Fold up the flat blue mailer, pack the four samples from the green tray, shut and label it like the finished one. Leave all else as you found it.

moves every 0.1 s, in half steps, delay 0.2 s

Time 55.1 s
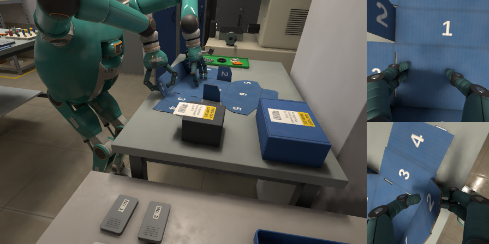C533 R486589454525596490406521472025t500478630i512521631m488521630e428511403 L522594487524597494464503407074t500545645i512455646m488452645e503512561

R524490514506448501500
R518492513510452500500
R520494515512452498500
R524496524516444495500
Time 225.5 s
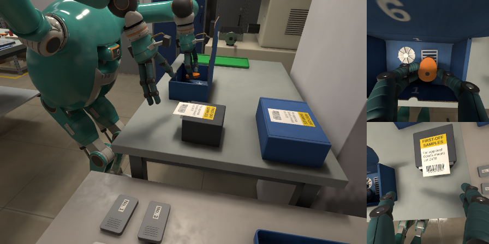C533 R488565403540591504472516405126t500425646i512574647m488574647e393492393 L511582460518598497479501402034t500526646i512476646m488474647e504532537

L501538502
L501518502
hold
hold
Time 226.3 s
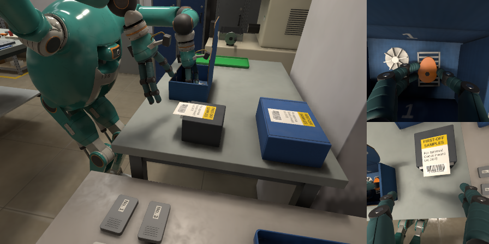C533 R488563403540592505475516405117t500432646i512566647m488566647e392493392 L512591460519598496479500402034t500526646i512476646m488473647e505537537

R500472503497484500500t500506500i500489500m500489500 L489412537496510498500t500504500i500496500m500496500
R500472503496482501500t500506500i500487500m500488500 L486410568496520498500t500506500i500494500m500496500
R501468504497482503500t500506500i500487500m500487500 L490416590496528498500
R503466503497480503500t500507499i500488500m500488500 L497424598494536499500
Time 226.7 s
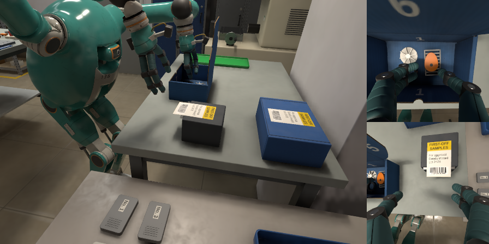C533 R488557403539592507487514402094t500442646i512552647m488553647e392494390 L510574468520598492471498404042t500530646i512472646m488470647e506528547

R501466502497480503500t500508499i500488500m500488500 L510428598494546499500
R501468502497480503500t500508500i500488500m500488500 L521428596494556499500i500499500
R501470502496480501500t500509500i500495500m500490500 L527428594493564498500
R500470503496482501500t500510500i500495500m500495500 L532430590492566499500
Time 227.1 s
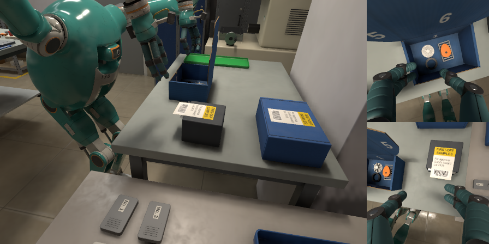C533 R488550404536593511502511401070t500451645i512537646m488538647e393494391 L512557489516597481440494420047t500533646i512469646m488469647e506524572

R500472503497484503500t500510500i500496500m500497500 L536438579493566498500
R501476502498486501500i500499500m500499500 L542446564495566497500e480492552
R501480502498486501500t500505499i500495499m500494499 L552464535495566494500e494498515
R500480500498488501500t500503500i500499500m500499500 L562480509497568493500
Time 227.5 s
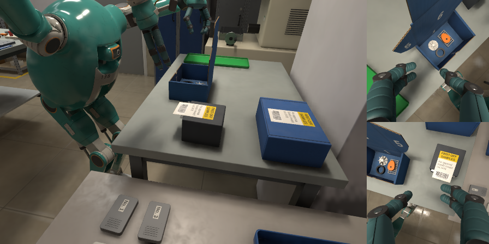C533 R488544405533593513514509401054t500462645i512533647m488533647e394493392 L519543507505595469409492459047t500533646i512469646m488469647e501523589

R503482500498490501500t500505500i500496500m500497500 L565498488500564490500
R503486500498490501500t500512498i500491499m500492499 L565504478498556488500
R500488500498492501500t500501500i500499500m500499500 L553506480500546490500
R500488500497494500500t500499501i500503501m500504501 L537504485499534493500
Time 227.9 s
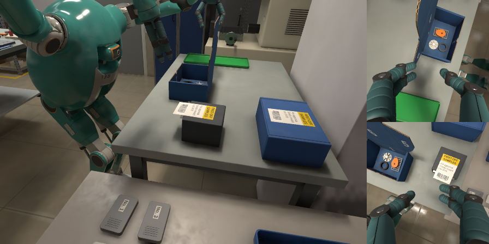C533 R488540405531594515523508403042t500469645i512528646m488528646e396492393 L533540506496594466400497506047t500533646i512469646m488469647e504524581

Rt500496501 L519502492499518496500
R498498501500498500500i500503500m500503500
hold
R500500500
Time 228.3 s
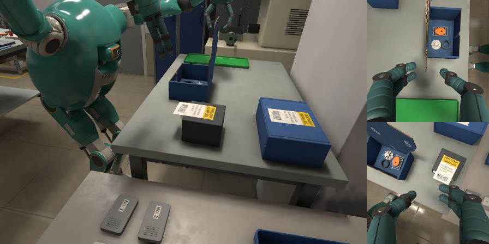C533 R488538405531594515526506404046t500468645i512531647m488531647e396492394 L538541504493594466402500522047t500533646i512469646m488469647e505525576

hold
R500498500
R499496496
R497490490500502497500
R492484483501502494500
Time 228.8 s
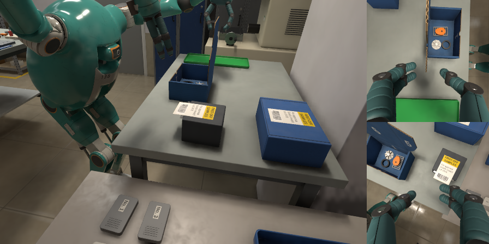C533 R488538405531594515526507404047t500467645i512531646m488531646e396492394 L538541504493594466402501521047t500533646i512469646m488469647e505525576

R490480478502502493500
R489476473502504493500e477502493
R486472470501504492500e472500494
R484470467501504489500e468506490
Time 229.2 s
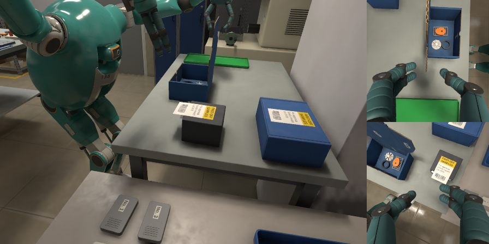C533 R486534401535592515525507403047t500467645i512531646m488531646e392492392 L538541504493594466402501521047t500533646i512469646m488469647e505525576

R481470464504504489500e466512486
R479468461506504488500e466514484
R474468459504504486500e463518483
R473470457506502485500e462522482
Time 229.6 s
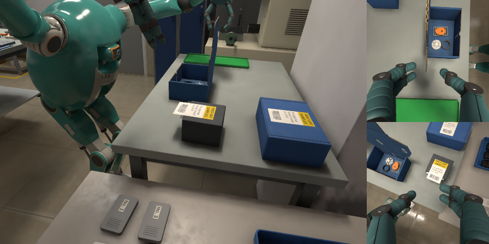C533 R483527393543589516522507403047t500467645i512531646m488531646e384495389 L538541504493594466402501521047t500533646i512469646m488469647e505524576

R473472457509502485500e465528479
R472474459509500485500e468530480
R473480460509500485500e470536478
R477484462510498484500e474540477
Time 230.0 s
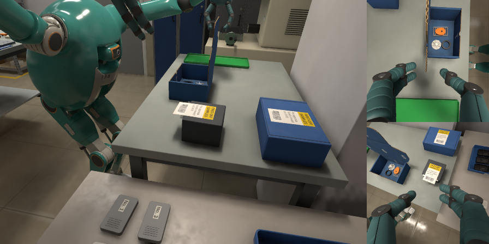C533 R477520384553582520522510403047t500467645i512531646m488531646e376501384 L538541504493594466402501521047t500533646i512469646m488469647e505525576

R481488467512496483500e481542477
R485494471512494483500e486550476
R491498476512492483500e494554474
R497502484513490484500e504552476
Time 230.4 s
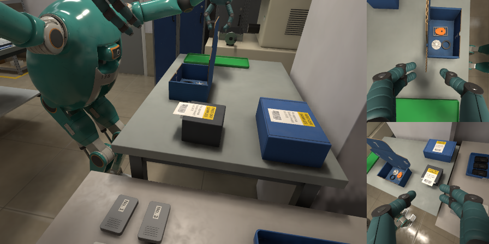C533 R472517376563572528525515404047t500467645i512531646m488531646e372511379 L538541504493594466402501521047t500533646i512469646m488469647e505525576

R507504492513486484500e515552477
R516506500512484483500e524554478
R524502511512480483500e533550481
R529504520510478484500e543546483
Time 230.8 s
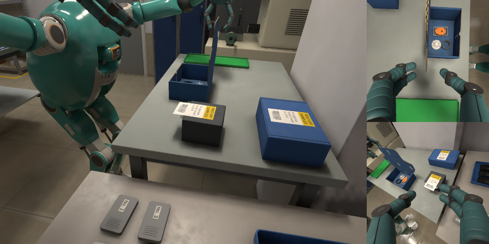C533 R472517374568561540536520409047t500467645i512531646m488531646e375523374 L538541504493594466402501521047t500533646i512469646m488469647e505525576

R536498532509476485500e554542487
R544498542507476487500e558536492
R549490551505474483500e566524496
R549488561501472486500e571520499
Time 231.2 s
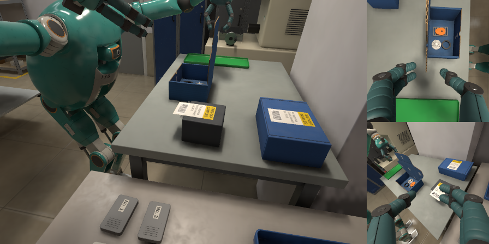C533 R479517380566549557554521418047t500467645i512531646m488531646e386532371 L538541504493594466402501521047t500533646i512469646m488469647e505524576

R554504564502474499500e579510506
R562532563502478512500e581504511
R563548562497480518500e581502517
R558546556487480516500e572488522
